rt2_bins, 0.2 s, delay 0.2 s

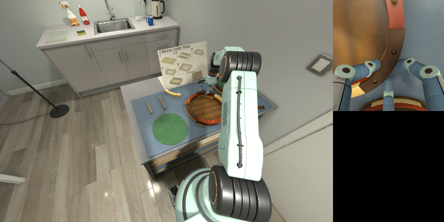R 542 -344 63, -1 1 -100, 86 -51 -1, 29, tips 0 -23 147, 19 11 147, -19 11 146. Base. Head -22 53. Camera 38 182 696, 56 -23 -80, -37 -93 0

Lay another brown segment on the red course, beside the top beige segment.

0 136 146 142 128 128 122 150 128 119 127 136 132 128 120 132 128 128 128 128 128 128
